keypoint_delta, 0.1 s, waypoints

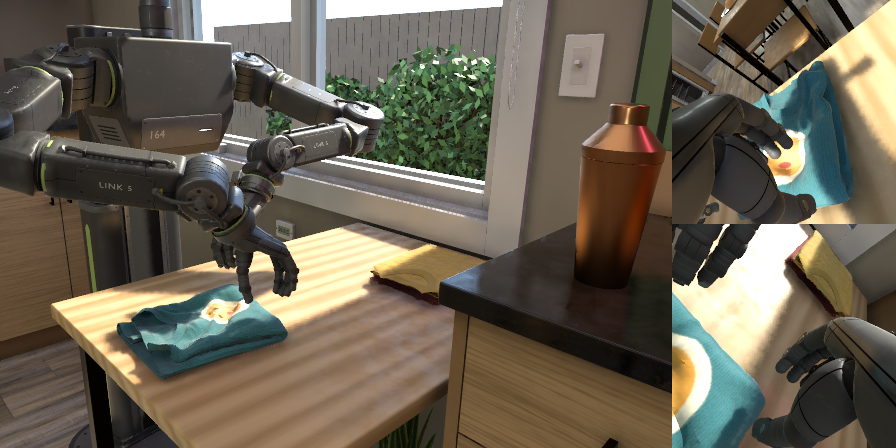R -106 339 765, 4 100 -8, 75 3 66, 42, tips 12 12 105, 18 66 105, 3 67 105, -11 67 102, -24 68 92. L -175 329 887, 2 100 -9, 51 7 86, 42, tips 13 -12 104, 18 -67 105, 3 -67 105, -11 -67 102, -23 -69 92. Base. Camera 421, 1 28 96, 100 -2 0

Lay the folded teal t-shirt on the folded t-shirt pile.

R502515510502499501501499487t500500500i500500500m500500500r500500500l500500500 L499520494502501486497499500t500500500i500500500r500500500l500500500 B500500500
